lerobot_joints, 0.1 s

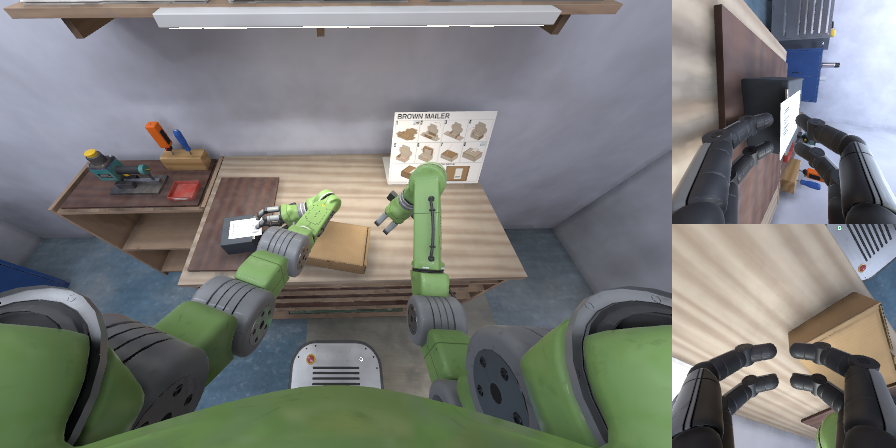R joints 3 -15 63 69 63 -137 -81, 515 -172 147, 17 17 -97, -71 71 0, 12, tips 19 -14 130, 18 14 131, -18 14 131, -18 -14 130. L joints -19 37 16 15 -10 -137 -7, 538 266 96, -15 94 -31, -5 30 95, 24, tips 19 20 147, 18 -20 147, -18 -20 146, -18 20 146. Torso joints 739. Base. Head 0 57. Camera 99 1 778, 55 0 -84, 0 -100 0
{"right_j1.pos": 2.6, "right_j2.pos": -15.1, "right_j3.pos": 63.4, "right_j4.pos": 69.0, "right_j5.pos": 62.9, "right_j6.pos": -137.2, "right_j7.pos": -81.4, "right_grip.pos": 9, "right_thumb_x.pos": 18.6, "right_thumb_y.pos": -14.3, "right_thumb_z.pos": 130.5, "right_index_x.pos": 18.4, "right_index_y.pos": 13.6, "right_index_z.pos": 130.6, "right_middle_x.pos": -18.4, "right_middle_y.pos": 13.8, "right_middle_z.pos": 130.6, "right_ring_x.pos": -18.4, "right_ring_y.pos": -13.9, "right_ring_z.pos": 130.5, "left_j1.pos": -18.6, "left_j2.pos": 36.9, "left_j3.pos": 15.8, "left_j4.pos": 14.9, "left_j5.pos": -10.2, "left_j6.pos": -136.7, "left_j7.pos": -7.5, "left_grip.pos": 19, "left_thumb_x.pos": 18.5, "left_thumb_y.pos": 19.8, "left_thumb_z.pos": 146.9, "left_index_x.pos": 18.4, "left_index_y.pos": -20.2, "left_index_z.pos": 146.8, "left_middle_x.pos": -18.4, "left_middle_y.pos": -20.0, "left_middle_z.pos": 146.5, "left_ring_x.pos": -18.4, "left_ring_y.pos": 20.0, "left_ring_z.pos": 146.3, "t1.pos": 739.0, "forward.pos": 0.0, "left.pos": 0.0, "turn_left.pos": 0.0, "pan.pos": 0.1, "tilt.pos": 57.0}

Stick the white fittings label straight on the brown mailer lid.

{"right_j1.pos": 2.6, "right_j2.pos": -15.1, "right_j3.pos": 63.4, "right_j4.pos": 69.0, "right_j5.pos": 62.9, "right_j6.pos": -137.3, "right_j7.pos": -81.4, "right_grip.pos": 9, "right_thumb_x.pos": 18.6, "right_thumb_y.pos": -14.3, "right_thumb_z.pos": 130.9, "right_index_x.pos": 18.4, "right_index_y.pos": 13.7, "right_index_z.pos": 130.9, "right_middle_x.pos": -18.4, "right_middle_y.pos": 13.9, "right_middle_z.pos": 130.9, "right_ring_x.pos": -18.4, "right_ring_y.pos": -13.8, "right_ring_z.pos": 130.9, "left_j1.pos": -17.9, "left_j2.pos": 34.1, "left_j3.pos": 18.1, "left_j4.pos": 16.2, "left_j5.pos": -11.4, "left_j6.pos": -135.6, "left_j7.pos": -9.2, "left_grip.pos": 19, "left_thumb_x.pos": 18.5, "left_thumb_y.pos": 20.2, "left_thumb_z.pos": 147.1, "left_index_x.pos": 18.4, "left_index_y.pos": -19.9, "left_index_z.pos": 146.7, "left_middle_x.pos": -18.4, "left_middle_y.pos": -20.2, "left_middle_z.pos": 146.5, "left_ring_x.pos": -18.4, "left_ring_y.pos": 20.1, "left_ring_z.pos": 146.3, "t1.pos": 739.0, "forward.pos": -0.1, "left.pos": 0.0, "turn_left.pos": 0.0, "pan.pos": 0.1, "tilt.pos": 56.9}
